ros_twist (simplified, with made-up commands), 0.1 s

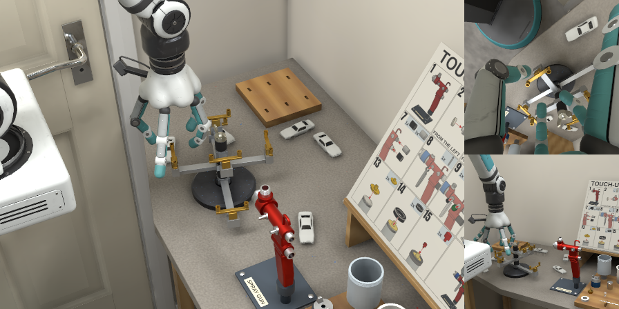R 377 40 146, -2 0 -100, 96 -26 -2, 60, tips 0 -38 146, 112 -37 129, 23 31 146, -22 31 147, -110 -35 132. Base. Camera 68 -989 1030, 28 70 -66, 91 -41 -4

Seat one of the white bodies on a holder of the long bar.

twist: {linear: {x: 0.175, y: 0.129, z: 0.062}, angular: {x: -0.12, y: -0.06, z: 0.30}}
gripper: {position: 0.060}
thumb: {thumb_x: 0.000, thumb_y: 0.000, thumb_z: 0.000}
index: {index_x: 0.000, index_y: 0.000, index_z: 0.000}
middle: {middle_x: 0.000, middle_y: 0.000, middle_z: 0.000}
ring: {ring_x: 0.000, ring_y: 0.000, ring_z: 0.000}
little: {little_x: 0.000, little_y: 0.000, little_z: 0.000}
cmd_vel: {linear: {x: 0.000, y: 0.000}, angular: {z: 0.00}}
